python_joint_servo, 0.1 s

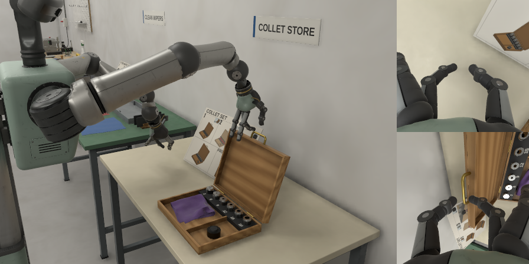R joints 111 6 -119 51 -65 15 -41, 785 -105 345, 41 -1 -91, -91 -1 -41, 22, tips 0 -21 145, 23 102 129, 0 19 146, -23 102 129. L joints 96 51 -123 94 -52 -26 -108, 623 399 111, 40 24 -88, 51 -86 0, 22, tips 0 21 145, 23 -102 129, 0 -19 146, -23 -103 129. Torso joints 832. Base. Camera -37 -1144 788, 45 83 -34, 88 -48 -1
right.servo_j([1.930, 0.099, -2.076, 0.884, -1.128, 0.260, -0.718])
right.gripper.move(0.022)
right.move_thumb(0.000, -0.021, 0.145)
right.move_index(0.023, 0.102, 0.129)
right.move_middle(0.000, 0.019, 0.146)
right.move_ring(-0.023, 0.102, 0.129)
left.servo_j([1.667, 0.885, -2.155, 1.642, -0.907, -0.446, -1.892])
left.gripper.move(0.022)
left.move_thumb(0.000, 0.021, 0.145)
left.move_index(0.023, -0.102, 0.129)
left.move_middle(0.000, -0.019, 0.146)
left.move_ring(-0.023, -0.103, 0.129)
torso.move(0.832)
base.move(0.000, 0.000, 0.000)

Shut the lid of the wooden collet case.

right.servo_j([1.929, 0.106, -2.076, 0.889, -1.126, 0.257, -0.719])
right.gripper.move(0.023)
right.move_thumb(0.000, -0.020, 0.145)
right.move_middle(0.000, 0.020, 0.146)
right.move_ring(-0.023, 0.102, 0.130)
left.servo_j([1.666, 0.880, -2.153, 1.642, -0.911, -0.447, -1.887])
left.move_middle(0.000, -0.019, 0.147)
